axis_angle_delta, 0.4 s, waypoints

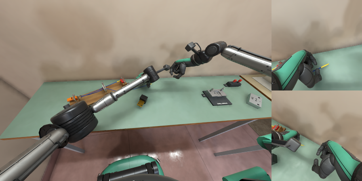R 512 -323 113, -17 33 -93, 98 0 -18, 5, tips 18 33 106, 18 61 108, 6 43 74, -10 40 66, -21 40 59. L 572 -189 11, 6 -22 -97, -97 -25 0, 5, tips 18 -32 106, 18 -61 108, 7 -43 75, -10 -41 66, -22 -40 59. Base. Head -11 40. Camera 152 -17 460, 64 -15 -76, -19 -98 3

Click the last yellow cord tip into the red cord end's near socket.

right thumb: 0.0 -0.1 0.0; index: 0.1 0.0 0.0; middle: 0.0 0.0 0.0; ring: 0.0 0.0 0.0; little: -0.1 0.0 -0.1
left position: 0.4 -1.3 -1.1; rotation: -0.28 -0.21 -0.94 1.8; thumb: 0.0 0.0 0.0; index: 0.0 0.0 0.0; middle: 0.0 0.0 0.0; ring: 0.0 0.1 0.0; little: 0.0 0.0 -0.1
base: 0.0 0.0 0.0
head: 0.1 0.0
